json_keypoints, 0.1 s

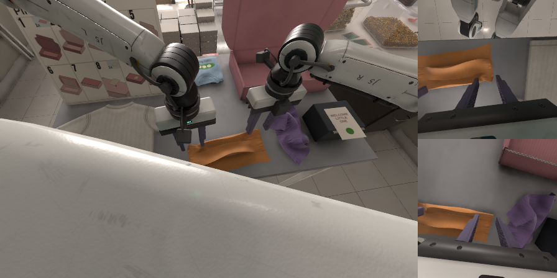R 428 -70 845, 0 0 -100, 50 -87 0, 50. L 316 119 845, -1 0 -100, -50 86 0, 50. Base. Head 15 62. Camera 132 17 1263, 45 12 -88, 26 -97 0
{"right": {"points": [428.6, -70.3, 964.8, 410.7, -39.8, 844.9, 445.8, -100.6, 844.7]}, "left": {"points": [316.6, 119.7, 965.1, 298.2, 149.5, 845.1, 333.2, 89.4, 845.0]}, "base": [0.0, 0.0, 0.000], "head": [0.263, 1.084]}

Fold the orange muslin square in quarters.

{"right": {"points": [432.5, -69.2, 954.6, 414.0, -38.6, 835.3, 447.1, -95.9, 833.8]}, "left": {"points": [319.6, 123.6, 954.9, 303.3, 150.7, 834.3, 337.4, 92.4, 835.5]}, "base": [-0.1, 0.0, 0.000]}
